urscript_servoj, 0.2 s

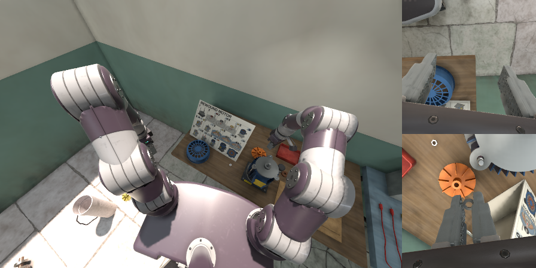R joints 11 35 30 77 0 37 -54, 501 -270 224, 2 0 -100, -68 73 -2, 14. L joints 42 6 25 122 0 26 -71, 269 378 297, 0 0 -100, 47 88 0, 80. Torso joints 849. Base. Camera 11 20 914, 55 16 -82, 27 -96 0
servoj([0.1840, 0.6063, 0.5229, 1.3466, -0.0017, 0.6471, -0.9346]) # right
rq_move(218) # right
servoj([0.7415, 0.1023, 0.4414, 2.1359, 0.0078, 0.4579, -1.2394]) # left
rq_move(38) # left
set_torso([0.849])
set_base([0.000, 0.000, 0.0000])

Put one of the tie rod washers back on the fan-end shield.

servoj([0.2212, 0.4766, 0.5653, 1.4767, -0.0038, 0.6213, -0.9699]) # right
rq_move(233) # right
servoj([0.7394, 0.1040, 0.4411, 2.1338, 0.0082, 0.4581, -1.2377]) # left
set_base([0.000, 0.000, -0.0002])
